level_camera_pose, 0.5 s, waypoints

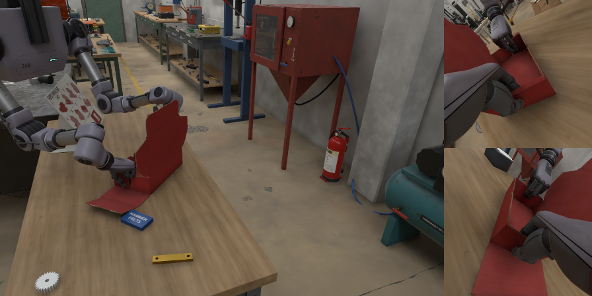R -352 639 960, 7 100 6, 58 -9 81, 0, tips 13 38 124, 21 49 125, 5 52 125, -12 43 56, -28 40 50. L -246 616 1186, 0 100 0, 22 0 98, 4, tips 13 -39 123, 21 -56 124, 5 -59 123, -12 -43 59, -27 -39 53. Base. Camera 1447, 1 45 89, 100 -1 0
R412660490507600506558491581000t500500500i500500500m500500500r500500500l500500500 L438654547500600500522500598004t500500500i500500500m500500500r500500500l500500500 B500500500

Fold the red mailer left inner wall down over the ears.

R411662490506600507559491581000t505527488i499486493m500488494l500499501 L438659547500600500522500598000t504482493i499508497m500506498r500500497l500499498
